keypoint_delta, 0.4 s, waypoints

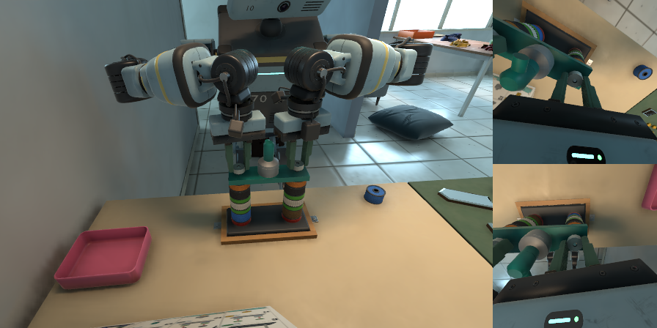R -25 308 457, -1 100 0, -97 -1 -25, 27. L 114 308 466, 0 100 -1, 95 0 32, 27. Base. Camera 511, -1 56 83, 100 2 0

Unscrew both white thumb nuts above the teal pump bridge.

R500501499470499524530500478 L501500499468500521533500479 B499500500
